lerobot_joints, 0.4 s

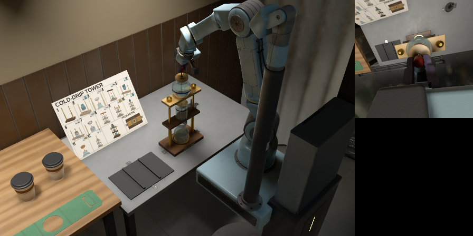R joints -27 10 -30 120 1 38 -18, 501 4 429, 33 0 -94, -1 -100 -1, 18. Torso joints 576. Base. Camera -513 946 1285, 57 -52 -63, -67 -74 0
{"j1.pos": -26.9, "j2.pos": 9.9, "j3.pos": -29.7, "j4.pos": 119.8, "j5.pos": 0.8, "j6.pos": 37.8, "j7.pos": -18.4, "grip.pos": 26, "t1.pos": 576.2, "forward.pos": 0.0, "left.pos": 0.0, "turn_left.pos": 0.0}

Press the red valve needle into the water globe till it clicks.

{"j1.pos": -26.5, "j2.pos": 10.4, "j3.pos": -29.4, "j4.pos": 120.4, "j5.pos": 1.6, "j6.pos": 36.7, "j7.pos": -18.6, "grip.pos": 0, "t1.pos": 576.3, "forward.pos": 0.0, "left.pos": 0.1, "turn_left.pos": 0.0}
